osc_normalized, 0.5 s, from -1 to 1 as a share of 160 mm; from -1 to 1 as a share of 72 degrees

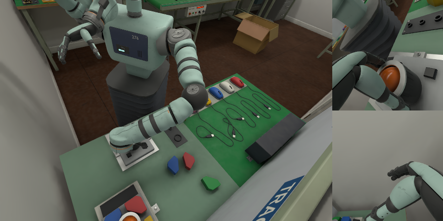R 380 3 460, 68 51 -53, 60 -80 0, 81, tips 13 -10 103, 18 89 104, 3 90 105. L 402 148 85, 0 1 -100, 93 36 0, 81, tips 13 11 103, 18 -90 104, 4 -90 105. Base. Camera 699 348 742, -62 -12 -78, -31 95 9

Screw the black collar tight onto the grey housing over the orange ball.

[-0.001, 0.004, 0.000, 0.000, 0.000, 0.000, -1.00, 0.000, 0.000, 0.000, 0.000, 0.000, 0.000, 0.000, 0.000, 0.000, -0.008, 0.013, 0.003, 0.002, -0.003, 0.778, -1.00, 0.000, 0.000, 0.000, 0.000, 0.000, 0.000, 0.000, 0.000, 0.000, 0.000, 0.000, 0.000]
